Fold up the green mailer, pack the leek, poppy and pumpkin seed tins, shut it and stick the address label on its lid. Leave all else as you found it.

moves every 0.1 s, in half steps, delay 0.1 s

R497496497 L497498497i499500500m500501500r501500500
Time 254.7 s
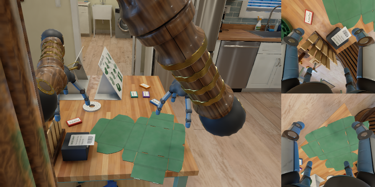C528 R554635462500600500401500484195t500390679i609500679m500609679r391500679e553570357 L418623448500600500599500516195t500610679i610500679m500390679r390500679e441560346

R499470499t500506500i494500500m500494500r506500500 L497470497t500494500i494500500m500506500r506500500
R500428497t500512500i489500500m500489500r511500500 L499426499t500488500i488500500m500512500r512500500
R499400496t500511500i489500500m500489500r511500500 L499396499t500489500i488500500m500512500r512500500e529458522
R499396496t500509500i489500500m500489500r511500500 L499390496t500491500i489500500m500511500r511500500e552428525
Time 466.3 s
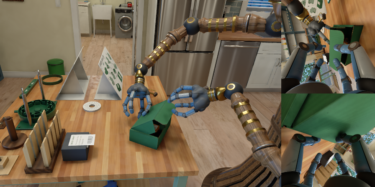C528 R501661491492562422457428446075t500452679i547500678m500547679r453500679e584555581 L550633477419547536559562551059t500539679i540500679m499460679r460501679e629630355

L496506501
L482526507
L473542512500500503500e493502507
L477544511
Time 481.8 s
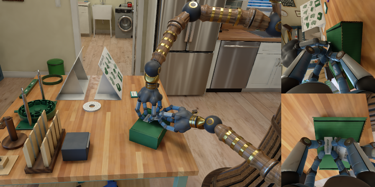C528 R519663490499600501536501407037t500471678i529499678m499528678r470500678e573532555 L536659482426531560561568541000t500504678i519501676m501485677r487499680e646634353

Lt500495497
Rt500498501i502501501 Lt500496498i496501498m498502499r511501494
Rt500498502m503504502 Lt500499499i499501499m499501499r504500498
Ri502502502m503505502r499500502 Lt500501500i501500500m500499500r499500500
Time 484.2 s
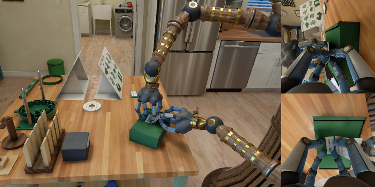C528 R519663489499600500536501407041t500470679i532502680m499531680r470501679e573532555 L538660481426531559561568541003t500516674i511504669m500494669r486498676e648634352

L516494496t500491495i489497493m498513490r526504483
Ri499497500 L518494496t500493496i491496495m498512491r524504485
Rm498501500 L520496495t500495497i494496496m498509493r521503487
Rt500498501i499498500r498500501 L526496492t500497498i496496497m498508494r519503488
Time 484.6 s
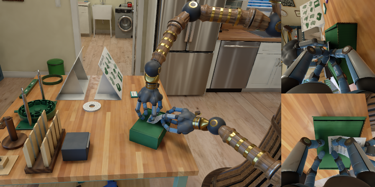C528 R519663489499600500536501407041t500470679i531500679m499531679r469501679e573532555 L540660479426531559561568541002t500516674i511504670m501494670r487499676e650634351

L533494488t500498499i497496499m497506495r517502490e509488478
Ri500499500m499501501 L536496488t500502501i501497501m497503498r512502493e500480469
Ri501500501m500501501 L531498489t500501501i500497501m497505496r513501493e495480472
Rm502500500 L517500495t500504503i504497503m497501499r508500496
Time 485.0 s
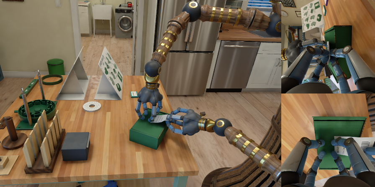C528 R519663489499600501536501407041t500471679i530498679m497531679r470502679e573532555 L547659477426531560561568541004t500517675i513503671m501493670r488500676e652632347

Ri500501500r499499501 Li504497502m497500499r506499496
Rm503499500r499498501 Lt500503501m496499500r505498497
Ri500502499 Lt500503501i503499501m497498502r503498498
R504512504i500502500 Li503499501m497496503r501497499
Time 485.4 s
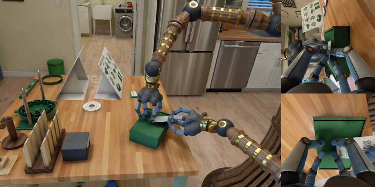C528 R519663489498600501536501407040t500471679i530499679m499530679r470502679e573532555 L548660476426531560561568541007t500519676i518500674m502492670r488501676e652630345

R501482504497500494500i500501500r499497501 Li502500501m497498502r502497499
R500452506495500489500m501500500 L500496500i500499500m497501499
R499446504490500481500t500501500r501499500 L491478503500504497500t500500501i497500499m498504498r503496499
R501464504488500473500t500502499r502501499 L480462508499508493500
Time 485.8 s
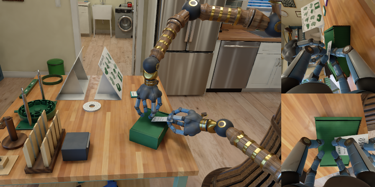C528 R518657490503600499535497407042t500468680i530501679m501530679r469499680e573530557 L547659476426531560562567541010t500519676i520500675m501490672r488501676e652630345

R500478503485500467500m499500500 L460470514499514487500e403458480
R500482503485500467500 L447486518499518484500i500500501m498503499e394454486
R501482501485500467500 L445496518500520483500t500501500m499501500r502496499e390446487
R503482500485500470500 L453502515500518486500t500502501i502500501m499500501r501496500
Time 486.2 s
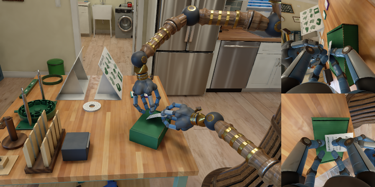C528 R519652490526596489533480408040t500470679i530501679m500530679r470500679e574538558 L538654480437538567572561533009t500519677i517500674m501490673r488501676e634622340

R503488500490500481500 L474512508500512492500i502500501m499498501r500497500
L496522501t500503501i504500501m499496502
L504516499i504500502m499495503r498498501
L504506499t500504501i504500502m499495503r498499501
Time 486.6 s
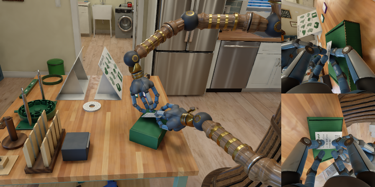C528 R519650489537591483530471409040t500470679i530501679m500530679r470500679e573544556 L533658481444542572578556528012t500519677i520500676m501487674r488500677e620614339

Lt500503501i502500501m499499500r498498501
Lt500502501m500498501r500499500
Lt500501501
Li499500500
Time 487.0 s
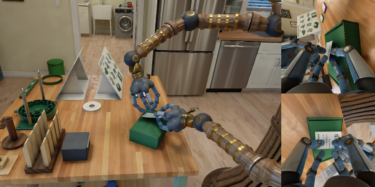C528 R519650489537591483530471409040t500470679i530501679m500530679r470500679e573544556 L533658481444542572578557528017t500521677i523500677m500484676r488500677e620614339

R506498503
hold
Lt500499500r499499501
hold
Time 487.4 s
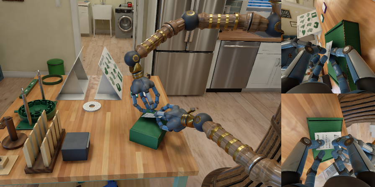C528 R519650490537591483530471409040t500470679i530501679m500530679r470500679e573544556 L533658481444541572578557528018t500521677i522500677m500483677r488500677e620614339

Lm500501500
Lr501499500
R504516504 Lt500501500i501500500m500500501r500499500
R507550510 Lt500501501i501500501m500499501
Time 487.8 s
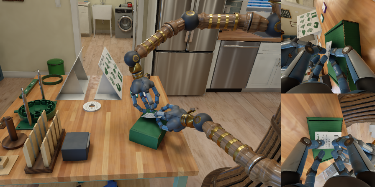C528 R519651490537591483530471409040t500470679i530501679m500530679r470500679e573545556 L533658481444541572578557528016t500520677i522500677m500484677r488499677e620614339

R507562510 Li502500501m500498501r499500501
R504544507 Lt500502501r498500501
R503524503
R504520501 Lm500499500
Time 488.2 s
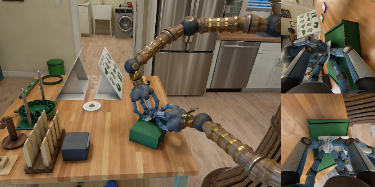C528 R520661491537591483530471409038t500472678i530501679m500530679r472501678e573551555 L533658481444542572578557528018t500520678i524500678m500482678r486501678e620614339

R506520500r498498501 Lr500499500
Rt500495502 Li501500501
Rt500494503r496496503
R506516500500500497500t500493504r495495503 Lt500500501i498500501m500497501r492500500
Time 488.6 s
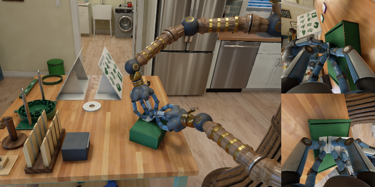C528 R520662491536592484530472409035t500475676i530501679m500530679r473503677e573552554 L534658481444541572578557528020t500521678i524500678m500481678r485500679e620614339

Rt500492504 Lr490500500
Rt500491504r494494503 Lr490500500
Rt500489505r493494504 Lr492499501
R501500501500500500500t500489505r492494504 L501500501
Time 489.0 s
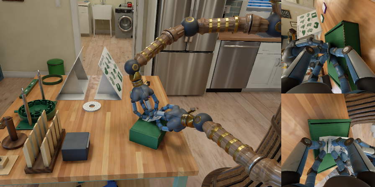C528 R520662491537592484530472409035t500475676i530501679m500530679r474502677e573552553 L534658481444541572578557528023t500521679i522500679m500479679r478502678e620614339

Rt500488506r491494504
Rt500489505r491496504 Lr499498501
Rt500489504
Rr491498503 Lr503500500
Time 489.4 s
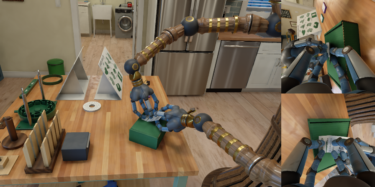C528 R519661491537592484530472409039t500471679i530501679m500530679r472498678e573551553 L533658481444541572578557528023t500521679i522500679m500479679r474500679e620615339

Rr491499503
R507506507r491500503 Lr503501500
R508506509497500500500r491501504
R510512507t500490504r491501504
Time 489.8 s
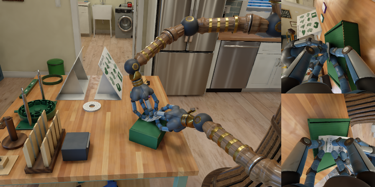C528 R519661491536592483530472409040t500471679i530501679m500530679r471498679e573551554 L533658481444541572578557528023t500522679i522500679m500479679r477500679e620615339

R510522507r491501503
R511524506500500497500t500489504r491501503
Rr490501504
R511522503t500487505
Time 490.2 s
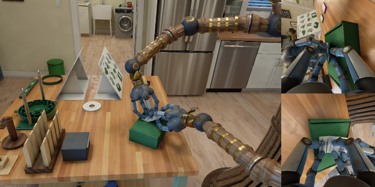C528 R519661491536592483530472409037t500473678i530501679m500530679r471500678e573551555 L534658481444541572577557528023t500522679i522500679m500479679r478500679e620615339

Rt500486505
Rt500485505
Rt500484506 L504498499
Rt500484506 L509498497
Rt500483506r489499505 L511498497
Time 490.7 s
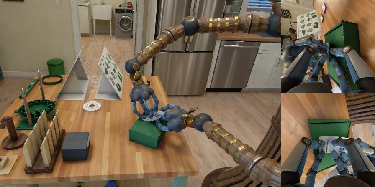C528 R519662491535592483530472409037t500473677i530501679m500530679r471500678e573551555 L534658481444541572578557528023t500522679i522500679m500479679r478500679e620615339

L513498496
Rt500482507 L511500495
L511500495
Rr488499506 L513500496
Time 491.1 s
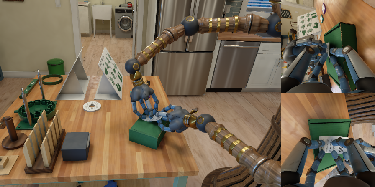C528 R519662491535592483530472409038t500473677i530501679m500530679r471500678e573551555 L536658480444541572577557528023t500522679i522500679m500479679r478500679e623615338

Rt500482507 L514500495
L520498492
L524498488
Rt500482506r487500505 L527500485
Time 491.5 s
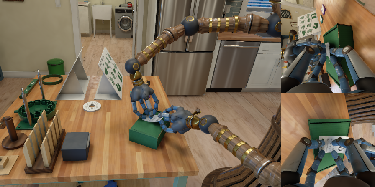C528 R519661491535592483530472409038t500472678i530501679m500530679r471499679e573551555 L540658477444541572577557528023t500522679i522500679m500479679r478500679e628615335

L527500485
L521500490
Rr486500505
hold
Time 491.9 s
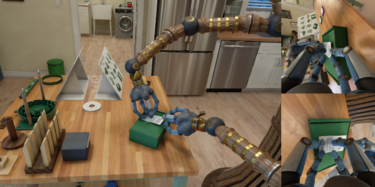C528 R519661491535592483530472409038t500472678i530501679m500530679r471499679e573551555 L545658474444541571577557528023t500522679i522500679m500479679r478500679e632615333

Rr486501505
hold
Rr485501505 L501498499
R514524503504500507500 L502490467
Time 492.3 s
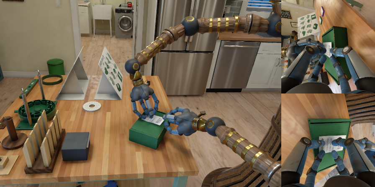C528 R519661491535592483530472409038t500472678i530501679m500530679r471500678e573551555 L545658475444541572578557528023t500522679i522500679m500479679r478500679e632614333

R516526502512500521500 L501480426497500500500
R517526500514500529500r484500506 L492472405494498500500e505418431
R517526500515500530500t500481507 L480468405492496500500e494412436
R514528503515500530500 L472466408489496500500
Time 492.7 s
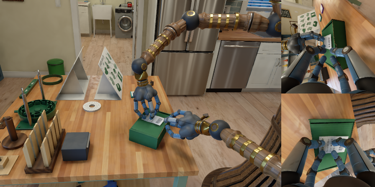C528 R520662491517598491534486407038t500472677i530501679m500530679r471500678e574539559 L544653458443543570577557528023t500522679i522500679m500479679r478500679e634599319

R513528504514500529500e497468489 L470466409489496500500
R511526506508500517500r483500507e499496496 L470466409489494500500
R507522507 L473466412489494500500
R506506509500506497500r485501505e501522510 L481478443
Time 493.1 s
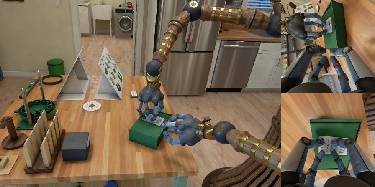C528 R521663490499600500536500407040t500469679i529500678m499529678r469499679e574532558 L538647440441548564576559526023t500522679i522500679m500479679r478500679e634584311

R507488507499512496500t500486505r486501505 L492492480
R523480498499510496500t500492503r490501503
R543478484499506499500t500503499r498500500
R556486474t500512496r510500496
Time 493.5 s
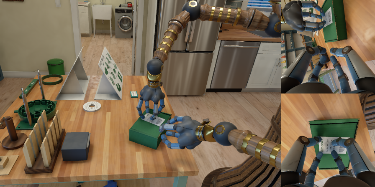C528 R523661490500600500530500405055t500455684i529500679m500529679r457500684e574531560 L535645432440550562576560525023t500521679i522500679m500479679r478500679e634576308

R557496473t500513495r513500495
R540512481t500509497 L504498501499500499500
R516526493r506500498
R504532501
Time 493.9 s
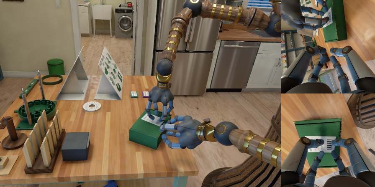C528 R533660485499600500529500404042t500468679i529500679m500530679r468500680e574527558 L536644432440551562576560525023t500521679i522500679m500479679r478500679e634575307

R503528503t500501500
R504518501r500499500
R504518501
hold
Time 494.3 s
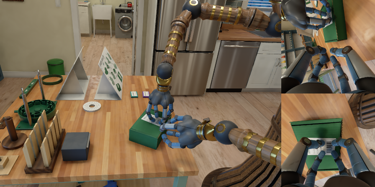C528 R533664485499600500529501404038t500471678i529500679m500530679r471501678e574529557 L536644432440551562577559525023t500521679i522500679m500479679r478500679e634575307

Rt500498501m501500500
Ri500499500r499498501
R504518501497500497500r499497501
R504516501
R503500503t500498502r499497502
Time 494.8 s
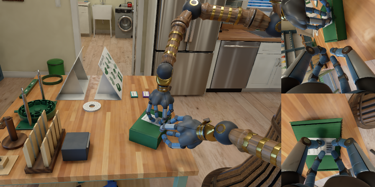C528 R533664485499600501528501404039t500471678i529500679m500529679r471501678e574530557 L536644432440551562577559525023t500521679i522500679m500479679r478500679e633575308

R497482506
R484476512 L501498501
R473482521r500501500
R477500519t500501499r501502499
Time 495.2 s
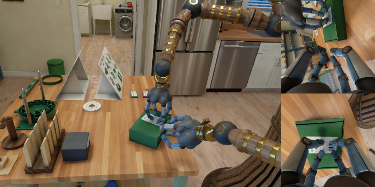C528 R530661486500600500529500404041t500469680i529500679m500530679r470498680e574528558 L535645432440551562577559525023t500521679i522500679m500479679r478500679e634575307

R489516511
R496526504
R499526501
R503520500
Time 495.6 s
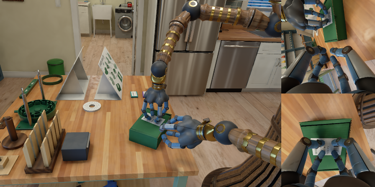C528 R527664488500600500529500404038t500472678i529499679m500530679r472501678e574531559 L536644432440551562577559525023t500521679i522500679m500479679r478500679e634575307

Ri500501500r498499501
R504520501m499501500r497499501
Rt500498502r497499502
Rt500497502i501501501
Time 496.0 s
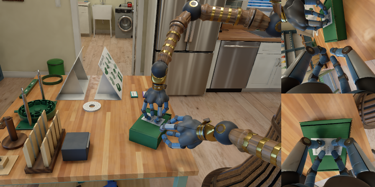C528 R527664488499600501529501404038t500472678i529500678m500530678r472501678e574531558 L536645432440551562577559525023t500521679i522500679m500479679r478500679e633575308

Rm499501501r496499503
R504516501t500496503
R506486506
R508448514494502497500r495499503
R515428541489508497500t500499500r498500500
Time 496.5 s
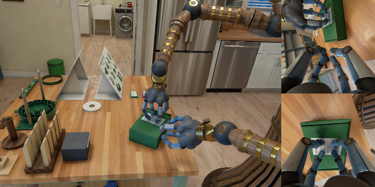C528 R528661489500600500529500404042t500469680i530500679m500530679r469500680e574530559 L535645432440551562577559525023t500521679i522500679m500479679r478500679e633575308

R526434570483514494500t500501499r501500499
R531452590478516491500t500502499m501499500
R531464595475518491500r502500499
R531468595476518493500t500501499
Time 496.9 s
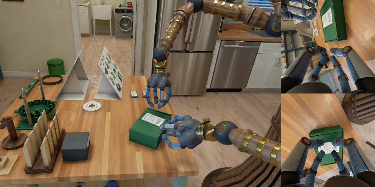C528 R533649503503599487518487403041t500470680i530500679m500530679r469500680e583522578 L536644432440551562577559525023t500521679i522500679m500479679r478500679e634575307

R531470590478518491500
R522478560483512494500
R510492524
hold
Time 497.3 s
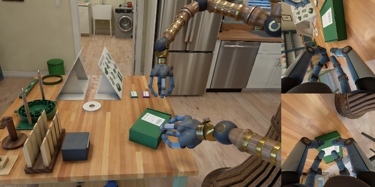C528 R538643519505596473507472404039t500470679i530500679m500529679r470500679e598522601 L536644433440551562577559525023t500521679i522500679m500479679r478500679e634575307

hold
hold
hold
hold
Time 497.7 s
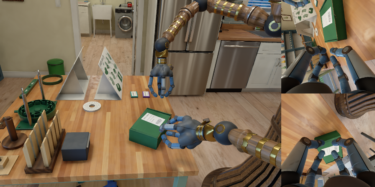C528 R537644518505596473507473404039t500470679i530500679m500529679r470500679e598523601 L535645432440551562577559525023t500521679i522500679m500479679r478500679e634575307

hold
hold
hold
hold
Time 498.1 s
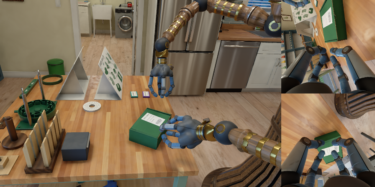C528 R537644518505596473507473404039t500470679i530500679m500529679r470500679e598523601 L536645432440551562577559525023t500521679i522500679m500479679r478500679e634575307

hold
hold
hold
hold
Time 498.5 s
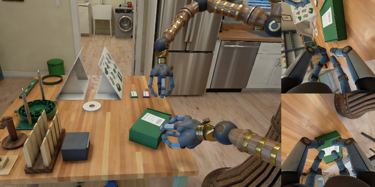C528 R537644518505596473507473404039t500470679i530500679m500529679r470500679e598523601 L536645432440551562577559525023t500521679i522500679m500479679r478500679e634575307

done
